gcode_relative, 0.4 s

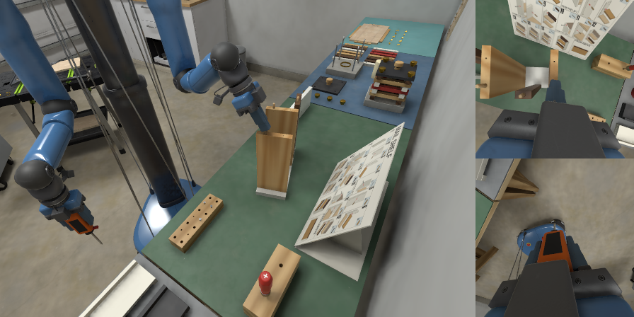R 378 -262 905, 0 0 -100, -14 -99 0, 46. L 468 345 1104, 38 31 -87, 64 -77 0, 0. Base. Camera 983 44 1557, -66 27 -70, 43 90 -7

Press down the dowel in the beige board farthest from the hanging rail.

T1 G91 G1 X0.0 Y0.0 Z0.0 A0.0 B0.0 C0.0 S36.7
T2 G91 G1 X-0.3 Y0.5 Z12.7 A0.0 B0.0 C0.0 S0.1
